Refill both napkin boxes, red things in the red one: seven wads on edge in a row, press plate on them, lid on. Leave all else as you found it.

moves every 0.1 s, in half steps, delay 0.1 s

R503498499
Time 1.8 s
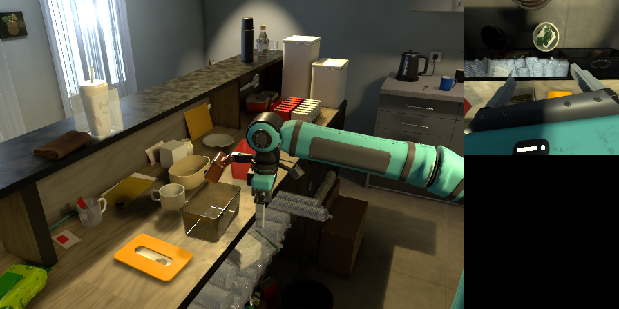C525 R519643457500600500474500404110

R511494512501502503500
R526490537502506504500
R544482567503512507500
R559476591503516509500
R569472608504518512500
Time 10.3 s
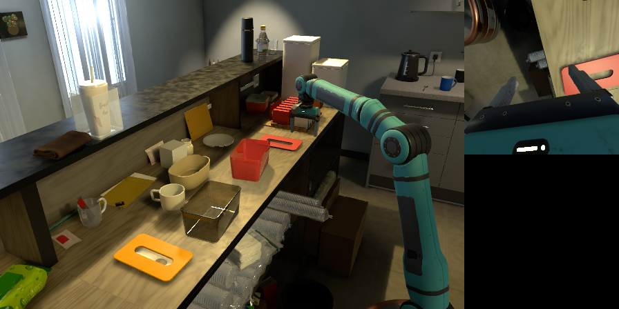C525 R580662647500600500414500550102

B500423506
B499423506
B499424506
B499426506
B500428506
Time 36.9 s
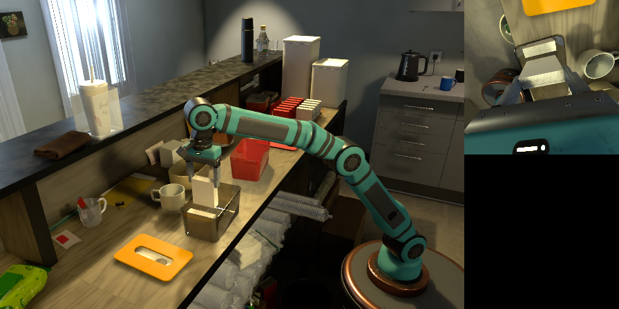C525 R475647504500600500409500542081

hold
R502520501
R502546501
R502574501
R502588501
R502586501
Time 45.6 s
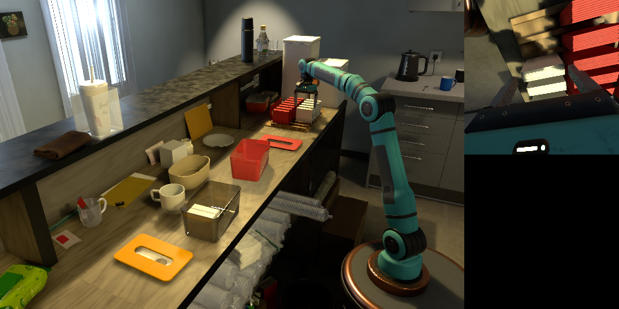C525 R601667757500600499411500547102

R502528497
R502516497
hold
hold
R502496497500500500483
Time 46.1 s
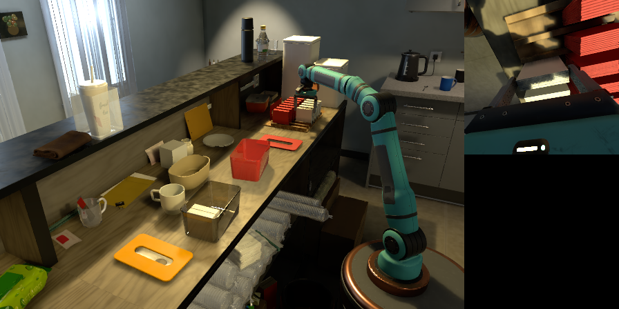C525 R601674757500600500411500547102

hold
hold
R501496498
hold
hold
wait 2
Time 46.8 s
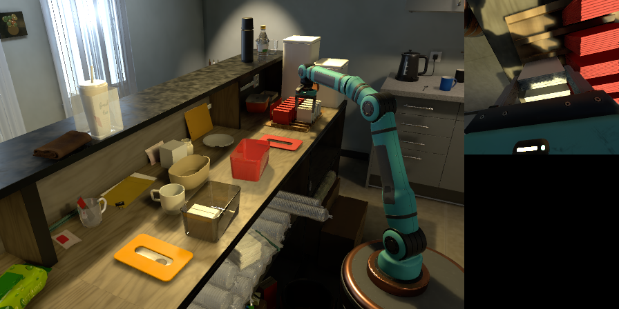C525 R601673757500600500411500547086

R501470498
R502440497500500500497
R498406489500500500496
R491390474500500500509
R477390453500500500497
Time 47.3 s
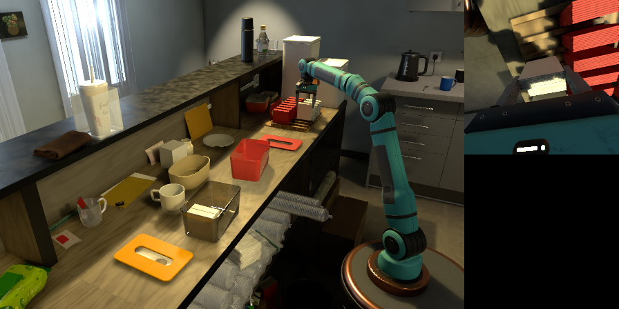C525 R601664756500600500412500547083

R465398430
R454424405
R448450389
R443476378
R441490374
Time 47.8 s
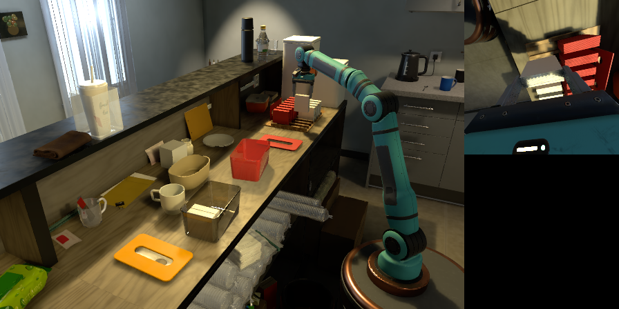C525 R592647740500600500412500547081

R441496374500498500500
R439496373
R439496373
R439496373
R439496373
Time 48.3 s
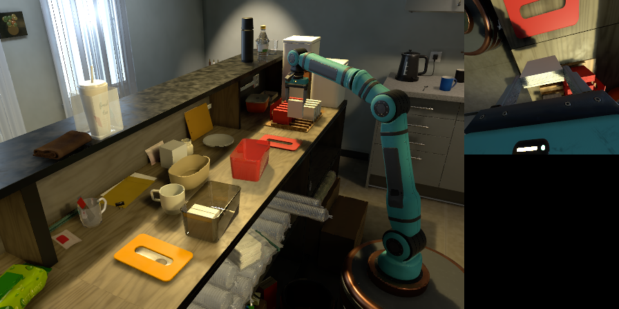C525 R579646713501600500411500546081

R439496373499498502500
R440496372
R439496373
R439496373
R439498373
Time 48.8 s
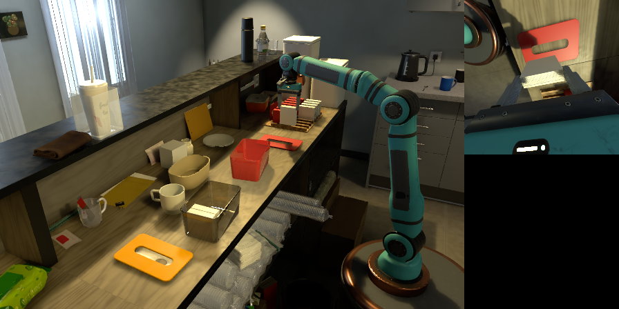C525 R566646687500600500411500545081

R439496373
R439498373
R439496373
R439496373500498500500
R439496373
